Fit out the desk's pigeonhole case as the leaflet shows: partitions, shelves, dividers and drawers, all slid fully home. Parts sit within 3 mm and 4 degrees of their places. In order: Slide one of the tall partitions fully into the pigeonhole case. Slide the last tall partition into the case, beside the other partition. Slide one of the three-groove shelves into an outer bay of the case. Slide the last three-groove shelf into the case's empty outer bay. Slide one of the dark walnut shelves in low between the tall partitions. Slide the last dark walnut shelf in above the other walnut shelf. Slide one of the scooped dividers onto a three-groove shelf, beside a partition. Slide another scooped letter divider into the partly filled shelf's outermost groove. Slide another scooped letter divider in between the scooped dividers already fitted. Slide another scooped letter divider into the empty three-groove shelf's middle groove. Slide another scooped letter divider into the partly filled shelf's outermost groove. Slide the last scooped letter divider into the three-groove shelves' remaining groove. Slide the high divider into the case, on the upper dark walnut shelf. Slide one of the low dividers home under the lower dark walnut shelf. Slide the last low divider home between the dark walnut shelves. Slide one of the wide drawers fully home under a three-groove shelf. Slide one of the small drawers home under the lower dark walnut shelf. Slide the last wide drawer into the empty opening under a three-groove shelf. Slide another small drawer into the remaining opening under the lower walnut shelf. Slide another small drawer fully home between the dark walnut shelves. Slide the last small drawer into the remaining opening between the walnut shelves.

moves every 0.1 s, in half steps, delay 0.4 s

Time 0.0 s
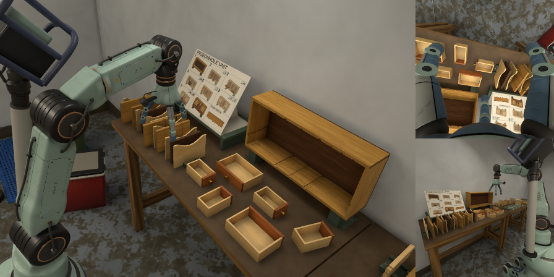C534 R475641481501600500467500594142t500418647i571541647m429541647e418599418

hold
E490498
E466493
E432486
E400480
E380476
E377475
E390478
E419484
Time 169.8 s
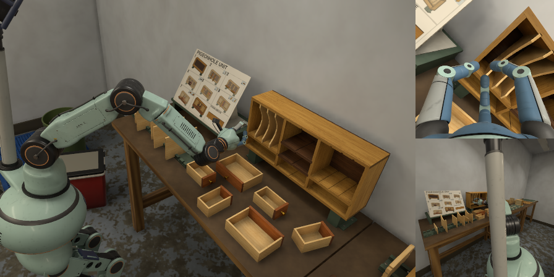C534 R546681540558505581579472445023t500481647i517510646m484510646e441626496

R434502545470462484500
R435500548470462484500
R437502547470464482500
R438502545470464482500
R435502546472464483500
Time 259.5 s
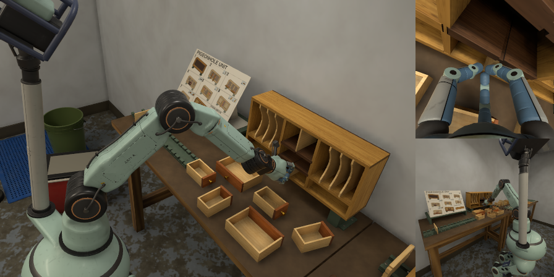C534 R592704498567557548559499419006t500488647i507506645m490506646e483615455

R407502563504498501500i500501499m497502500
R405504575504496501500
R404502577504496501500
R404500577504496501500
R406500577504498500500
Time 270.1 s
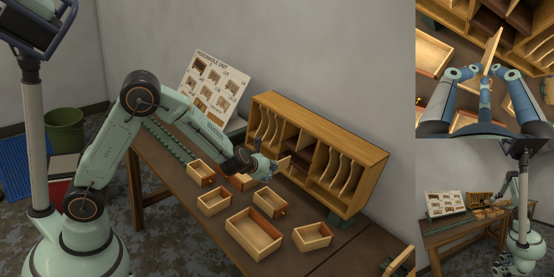C534 R569685479564555553563502422002t500488647i505504646m493504645e461596445

R509500510501500498500
R510500508499500497500
R508500507
R505500504
R502500501501500498500
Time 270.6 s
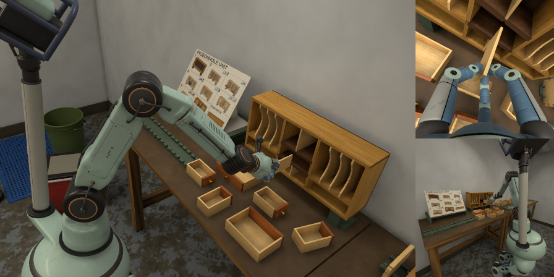C534 R572685481565555553563501422002t500488647i505504646m493504645e463597446

R500500500
hold
hold
R502500501
R504502500
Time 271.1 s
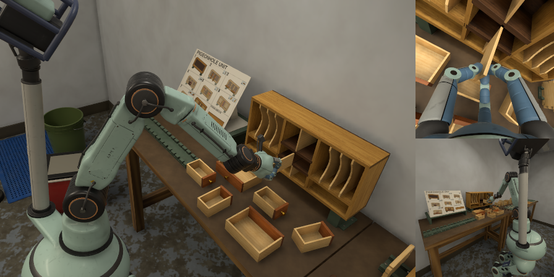C534 R573685483565554553563500423002t500488647i505504646m493504645e464598446

R507502503
R512500507
R513498509
R512498509
R507500505
hold
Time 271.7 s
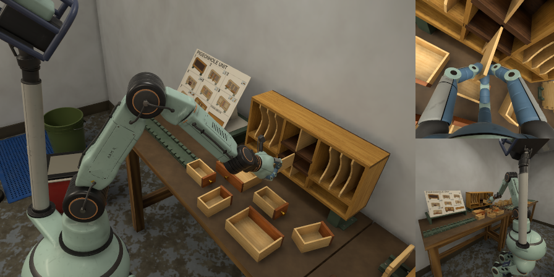C534 R574686483565554553563500422002t500488647i505504646m493504645e465598446

hold
Rt501521487i492485491m507485492
R503500503
R515500512
R526500521
R535500526
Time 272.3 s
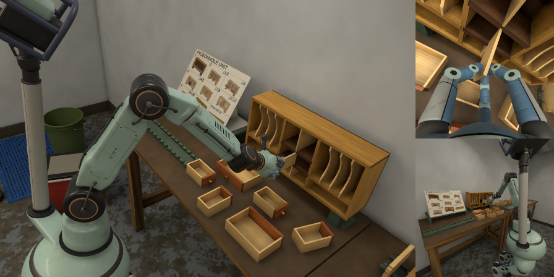C534 R577685484566554553563500422002t500488647i505504646m493504645e466599447

R537500527
R539500528
R537500527
R533500526
R528500522t500516491i492492494m508492495
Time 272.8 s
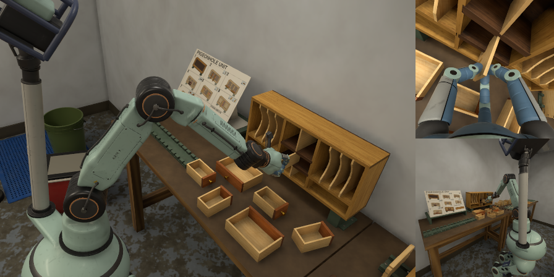C534 R583686489565554553563500422002t500488647i505504646m493504645e470602448

R519500512t500506497i498496498m502496498
R507500505t500499500i501500500m499500500
Rt500497500i503501500m497501500
Rt500495500i504502500m495502500
Rt500492500i511505500m491504501
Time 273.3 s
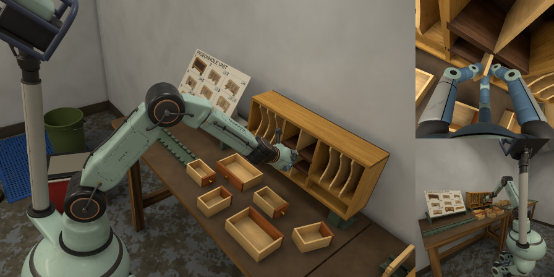C534 R592685496565554553563500422002t500488647i505505646m493505645e476607451

Rt500495499i511505500m491504501
Rt500498499i507503500m495503501
R496500499t500501500
R480504490497502501500
R460508482495506502500
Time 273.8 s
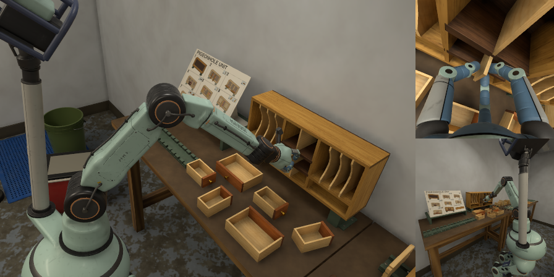C534 R592685496565554553563500422017t500480647i512508646m487508646e477608451

R453508482495508502500
R456510485497506503500
R476506491497504503500
R493502497
R500502500500500500500
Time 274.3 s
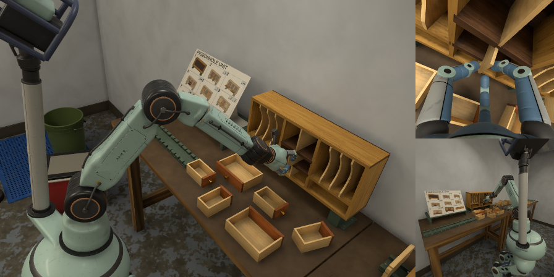C534 R586687493567555550561499421023t500480647i517510646m483510646e474605451

Rt500506500i497498501m503498501
hold
Rt500506499i496497500m504498500
Rt500503500i495497500m505497500
Rt500505498i494496497m506497497
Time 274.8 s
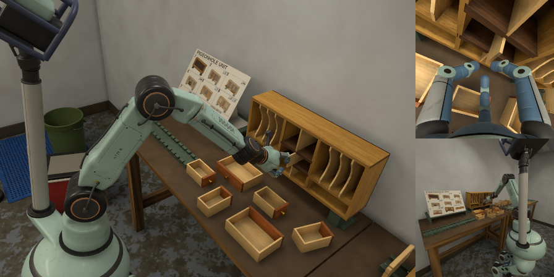C534 R582688492567557548559498419023t500481647i517510646m483510646e469602451

Rt500501500i497498500m502499500
R502498501
R515498512
R528500522
R534502524
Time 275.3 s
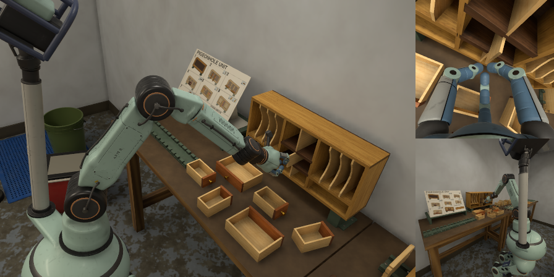C534 R582688492567557548559498419007t500489646i510506646m490506646e470602451

R532500523
R523500518
R515498512
R512500509
R512500509
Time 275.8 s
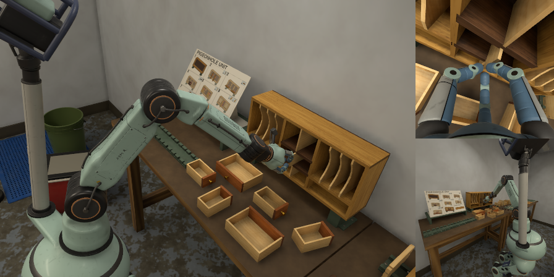C534 R588688496567557548559498419008t500488646i510506647m489506647e473605452

R509500505
Ri502501501
Ri504502501
Ri505502502
R496500499
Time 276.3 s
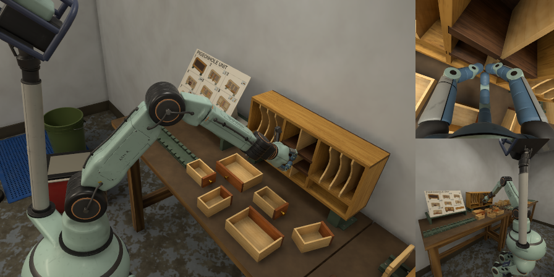C534 R592688499567557548559498419006t500488646i508505646m489506647e476608454

R479500483i506502503
R460502465499500502500t500494500i511505502m495503500
R455508450500502511500t500490500i509505500m492504500
R461516440499506519500i506504499m493504500
R472522440497506525500i502502499
R479522443498506527500
R484522447497508529500
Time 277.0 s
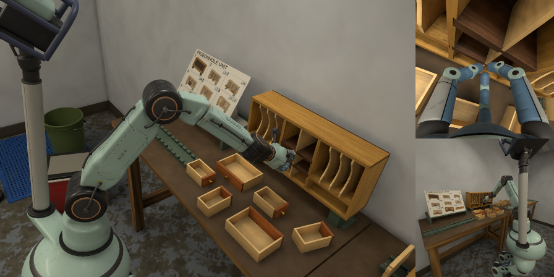C534 R588688495567557547559498419012t500487646i513507647m488507647e473605452

R483520449495510530500
R482520446492510531500
R483520444489512534500
R481520443486516537500
R479518445483518538500
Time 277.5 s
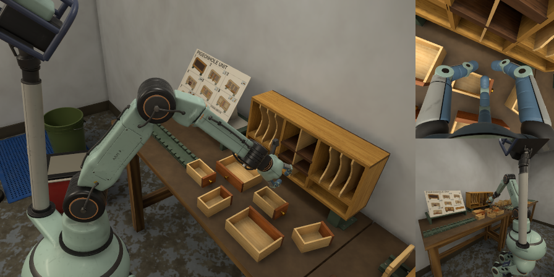C534 R580693479555571543553510416027t500478646i519511646m481511647e471602447

R479518445480520540500
R480518447478520541500
R480518452475522537500
R479516453474522535500
R482512463478518528500
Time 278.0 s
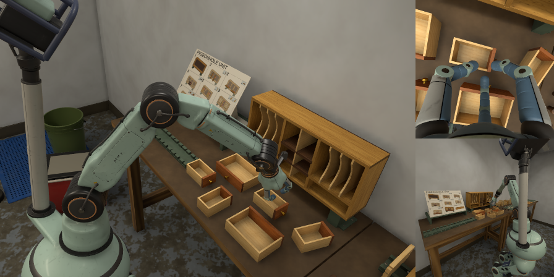C534 R573699463533590528537515408027t500478646i519511646m481511647e474604444

R489508474484514520500
R494504489489508511500
hold
R500500500
hold
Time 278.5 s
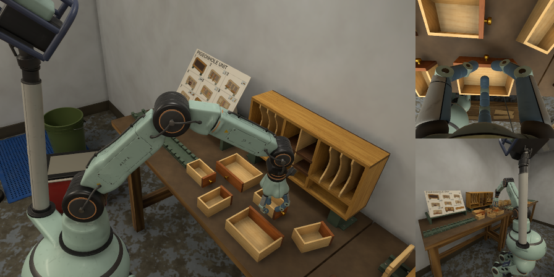C534 R567704449505600504514503401027t500478646i519511646m481511647e482611444

R500504500
R499522502
R499542502501498498500
R500554500
R500554500
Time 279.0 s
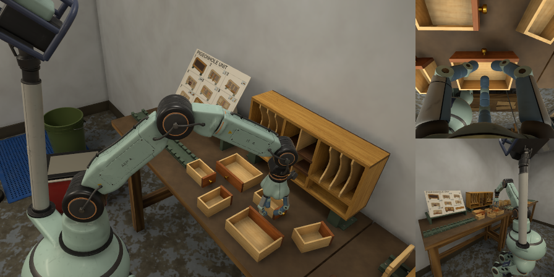C534 R566704447500600499511499401027t500478646i519511646m481511647e484613445

R500544500
R498536499
R500532500
R500528500
R500518500
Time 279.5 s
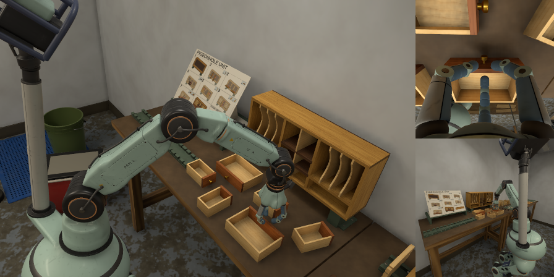C534 R566716448500600500512500401027t500478646i519511646m481511647e487616445

hold
hold
hold
Rt500505500i496498500m505497500
hold
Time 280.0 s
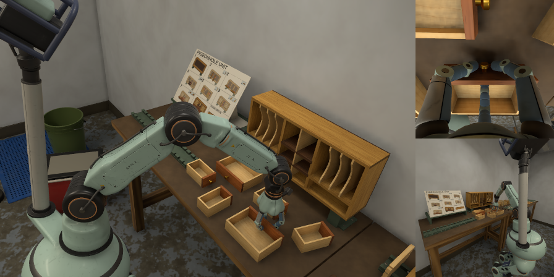C534 R566723448501600500512500401027t500478646i519511646m481511647e489619445

Rt500505500i496498500m505497500
Rt500505500i496497500m505497499
Rt500501500i496497500m501499499
Rt500501500i499499500m502499499
Rt500508496i490494494m511493494
Rt500516492i482490488m520489488
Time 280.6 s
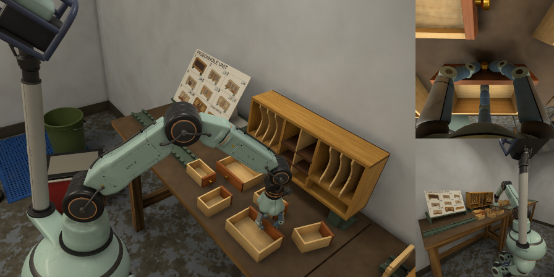C534 R566723448501600500512500401018t500483647i515509647m486508647e489619445

Ri483490489
Rt500513493
R500494500
R500488500
R500478500
R500466500
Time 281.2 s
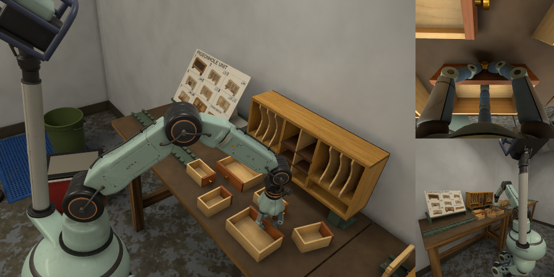C534 R566723448501600500512500401012t500486646i512507645m488507646e489619445

R500450500
R500432500t500513493i483491489m518489488
R500432500t500515492i480489487m521487486
R500446500t500517491i478488486m523486484
R501468498t500517490i477488485m524486483
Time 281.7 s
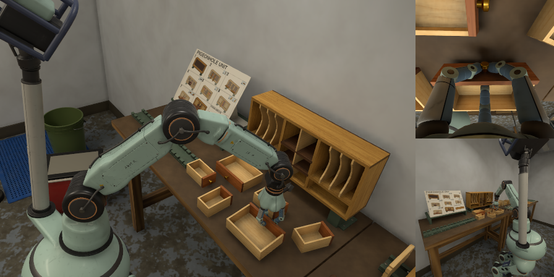C534 R566717448501600500512500401012t500486646i512507645m488507646e488617445

R500486500
R500496500
hold
hold
B501499500
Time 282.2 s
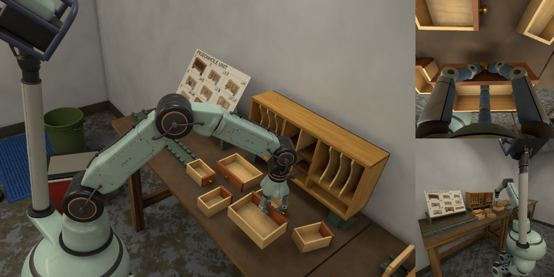C534 R566704447501600500512500401011t500487645i512506645m489507646e483612445

B503494500
B506486500
B508479500
B511474500
B513471500
R499500502499498502500 B514468500
R500500500 B514467500
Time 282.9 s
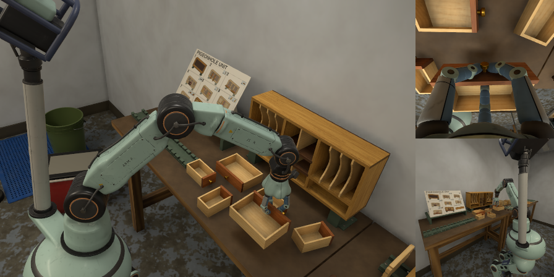C534 R568703447501600500512500401011t500487645i512506645m489507646e486612444

B514467500
B513470500
B511474500
B509479500
Ri477489484m524486482 B506485500
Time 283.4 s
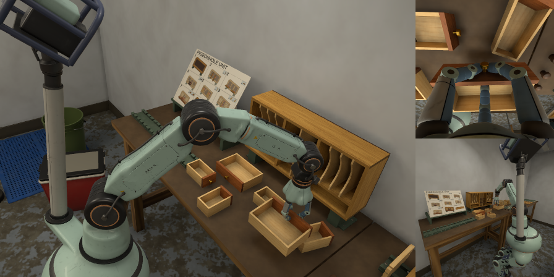C534 R586704441500600500512500401011t500487645i512506645m489507646e503612438

B503493500
hold
hold
hold
hold
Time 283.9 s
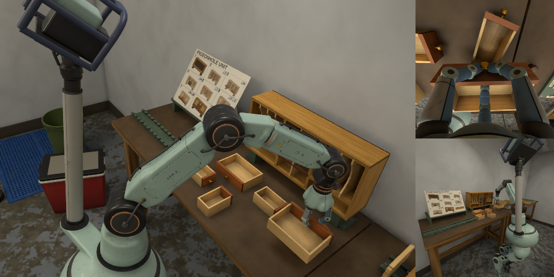C534 R600704435500600500512500401011t500487645i512506645m489507646e517612432

hold
hold
R495492502498488499500
R492486505497472501500t500516491i476490484
R489480506497462501500
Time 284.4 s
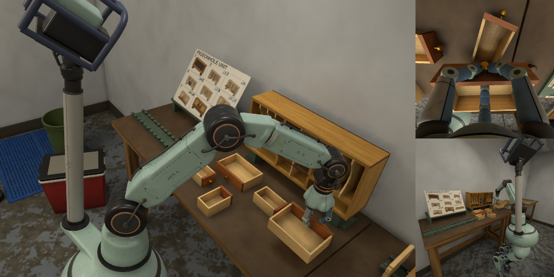C534 R599704435500600500512500401011t500487645i512506645m489507646e517612432

R487480506497454501500
R487482506497450501500t500517490i478488484m524486483
R487484506497450503500
R488488504497452501500
R491494501497452501500
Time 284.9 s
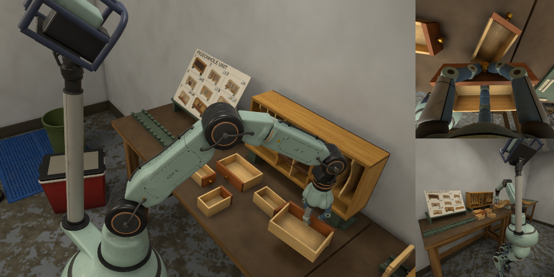C534 R598701436500600498530498405011t500487645i512507645m488507646e515611433

R492498499499452502500
R492500499499452502500
R494502500500452500500
R494504500500450500500
R493504497500450500500
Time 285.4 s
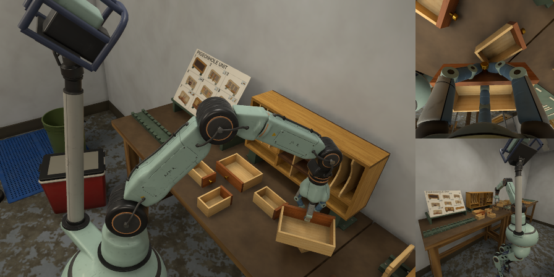C534 R595698437501600496570497429011t500487645i512506645m489507646e512608434

R494504498500450500500
R492502499499452502500
R492502499499452502500
R492500499500452500500
R492500499498450499500
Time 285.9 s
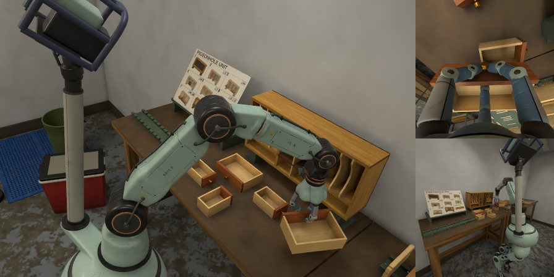C534 R593699437502600497595497469011t500487645i512506645m489507646e510606434

R489498500498450499500
R489498500499452502500
R489498500499452502500
R490500498500450500500
R492500499500450500500
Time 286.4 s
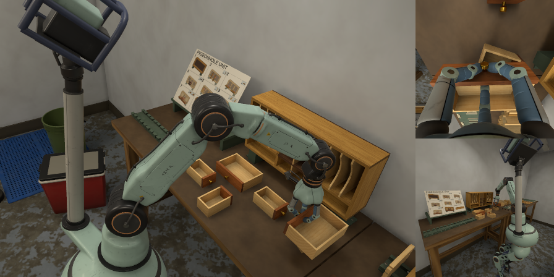C534 R591699437502600497599498516011t500487645i512506645m489507646e508605434

R492500499498452499500
R492502499498452499500
R491502501500450500500
R493502502500450500500
R496502500501450498500
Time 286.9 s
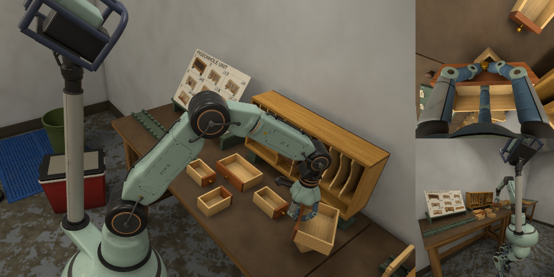C534 R588699437502600498581499559011t500487645i512506645m489507646e506603433

R497504503501452498500
R497504503500452500500
R498502506500452500500
R499502508501452498500
R506500513501454498500
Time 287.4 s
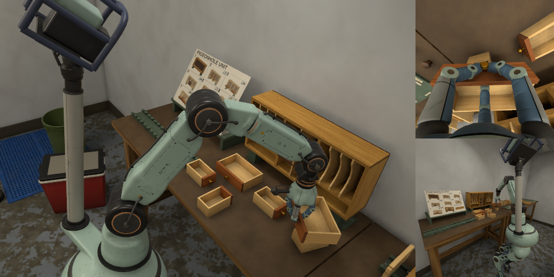C534 R586700437503600499544499590011t500487645i512506645m489507646e505602433

R517500517499460497500
R529500524498476499500
R533500526500492500500
R523500518
hold
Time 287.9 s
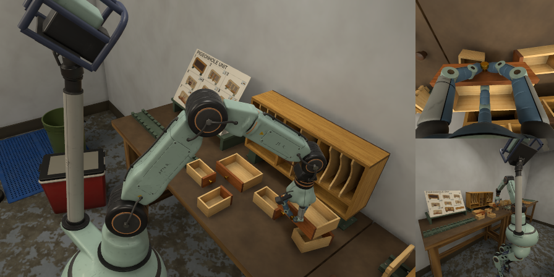C534 R586701439504600501500499600011t500487645i512506645m489507646e505602434

hold
hold
R505500504503500499500i477489485
R508500507505500498500
R510500508505502498500
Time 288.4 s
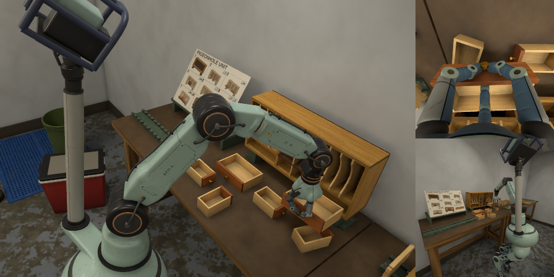C534 R592701444504600500489500599011t500487645i512506645m489507646e509606436

R512500507505502498500
R510502506505502498500
R509502505505502498500
R507500505
R505500504503500499500
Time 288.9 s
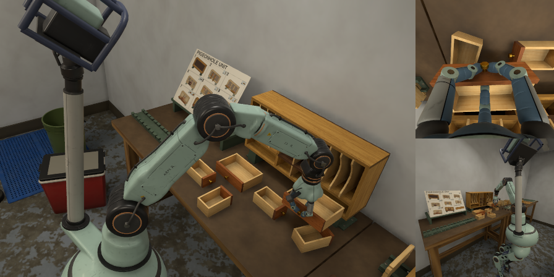C534 R594702445505600503490497599011t500487645i512506645m489507646e510607435

R503500503
hold
hold
hold
R500500500
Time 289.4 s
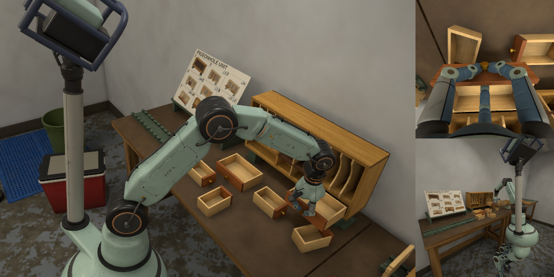C534 R596702447506600506491494599011t500487645i512506645m489507646e512608435

R502500501
R507500505
R512500509
R513500509
R512498509
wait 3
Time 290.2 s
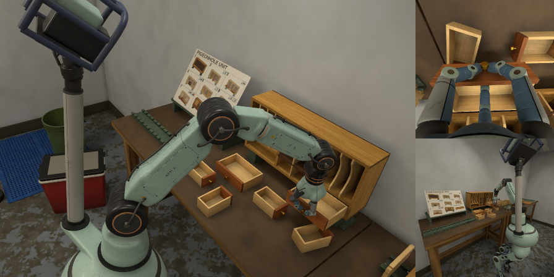C534 R598703448506600507491494599011t500487645i512506645m489507646e513609436

R516500513
R532500523
R535500526i476490485m523485483
R530500522t500513493i482492489m518488488
R516500513t500504498i494497497m507496497
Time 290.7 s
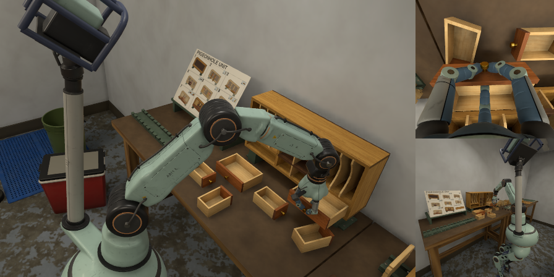C534 R599702449506600507491494599011t500487645i512506645m489507646e514610436

R507498505t500499500i501500500m499501500
Rt500497500i503502500m497502500
Rt500496500i504502500m496502500
hold
Rm498501500
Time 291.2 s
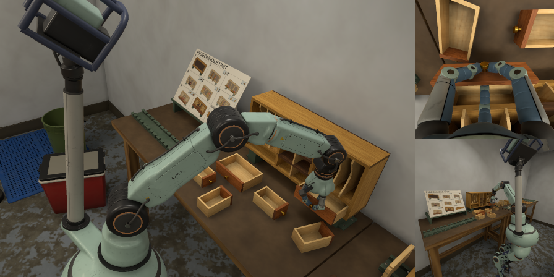C534 R607703454506600507491494599011t500487645i512506645m488507646e520617438

hold
R500496500
R500472500
R498452499502504501500t500498501i497500501m504498500
R493456497510516497500
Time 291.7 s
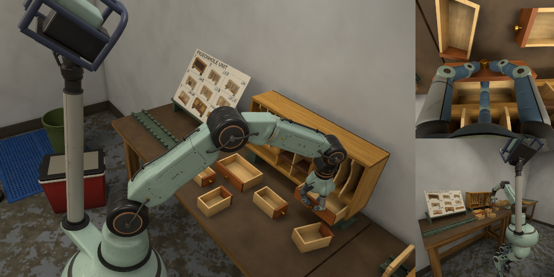C534 R607702454506600507491494599021t500481646i517508646m484509647e520617438

R486474497517528494500i497499501m504498500
R480490497524536492500i496498500m504498500
R479498498527540491500t500501500i499499500m501499500
R480502497527542491500t500509496i490494494m510494494
R479502498527540491500t500505500i498499500m501499500
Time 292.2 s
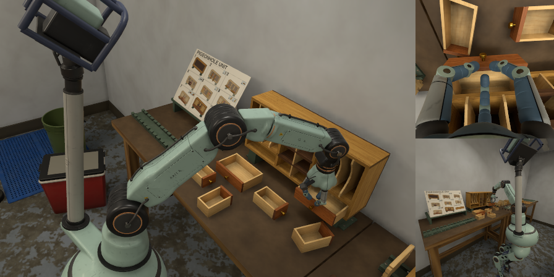C534 R606695454507599510496491599020t500480646i515509647m486508647e517613437

R479502498527540491500t500503501
R479502498527542491500t500501502
R479502498525542490500t500501500i499499500m501499500
R479502498525540490500t500509495i488493493m511493493
R479502498527540491500t500501500i499500500m499500500
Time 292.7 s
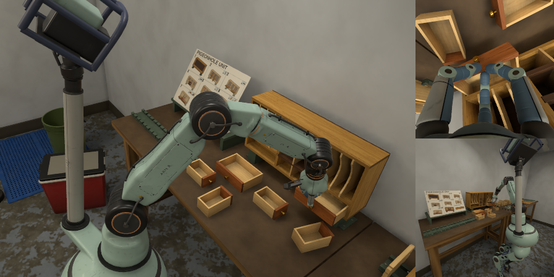C534 R601694454523593528530466589005t500486645i508505644m493504644e506603433

R483506500524538492500t500504499i495497498m504498498
R495524507517528494500t500503499i496498498m504499498
R513542516510516497500t500499502i503502502m497503502
R536534529504506500500t500498502i504503502
R551514539
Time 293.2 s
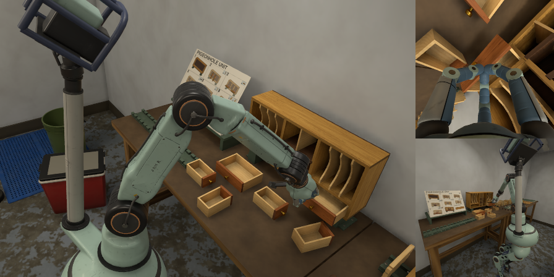C534 R596694454544581538556442560000t500490644i507503644m494503644e495596432

R556502543
R554498542
R543498532
R528498522
R520498514501500498500
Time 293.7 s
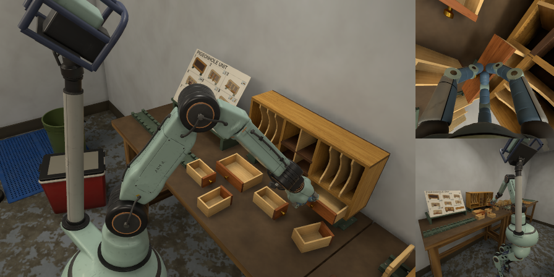C534 R602700460552577538561436546006t500488647i510505646m491505646e500599434

R517500511
R510500506
R503500503
hold
hold
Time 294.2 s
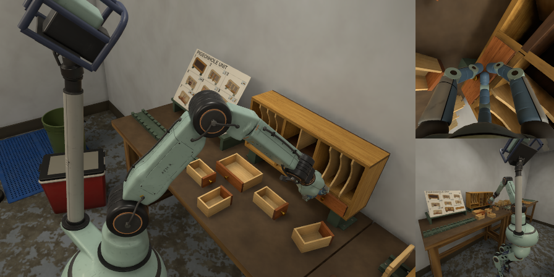C534 R613700468552577538561436546007t500488647i510506647m490505646e507605437

R480490490
R459480480498498499500t500494500i505503500m494504500
R457480468494484500500t500490500i509505500m491505500
R469488462487468501500
R487498463482460502500i505503500
